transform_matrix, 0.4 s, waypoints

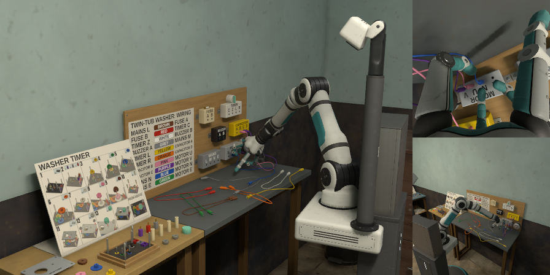R 623 -438 67, 70 -13 -70, 71 1 70, 45, tips 0 -27 133, 108 -35 134, 18 27 133, -18 26 133, -111 -36 131. Base. Camera -267 1811 721, 42 -88 -22, -90 -43 0
matrix: 0.080 0.711 0.698 0.623 0.992 0.014 -0.129 -0.438 -0.102 0.703 -0.704 0.067; gripper: 0.045; thumb: 0.000 -0.027 0.133; index: 0.108 -0.035 0.134; middle: 0.018 0.027 0.133; ring: -0.018 0.026 0.133; little: -0.111 -0.036 0.131
base: 0.000 0.000 0.000

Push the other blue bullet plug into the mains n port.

matrix: -0.242 0.760 0.603 0.574 0.970 0.191 0.149 -0.377 -0.002 0.621 -0.783 0.088; gripper: 0.042; thumb: 0.000 -0.025 0.132; index: 0.112 -0.036 0.129; middle: 0.019 0.025 0.133; ring: -0.017 0.024 0.133; little: -0.113 -0.036 0.129
